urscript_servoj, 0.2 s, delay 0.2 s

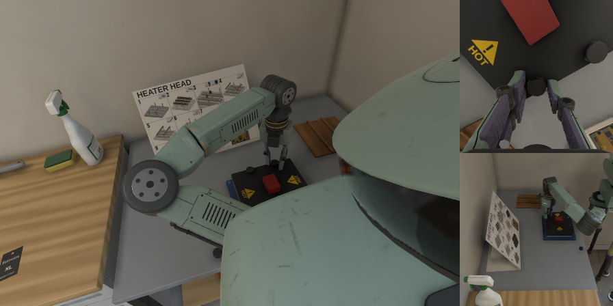R joints -66 111 68 127 60 93 -34, 560 -31 934, 0 0 -100, 55 84 0, 30. Torso joints 579. Base. Camera 106 176 1459, 71 -10 -69, -25 -96 -11
servoj([-1.1439, 1.9389, 1.1821, 2.2250, 1.0435, 1.6305, -0.5911])
rq_move(191)
set_torso([0.579])
set_base([0.000, 0.000, 0.0000])

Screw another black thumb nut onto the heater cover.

servoj([-1.1505, 1.9500, 1.1880, 2.2270, 1.0409, 1.6168, -1.5632])
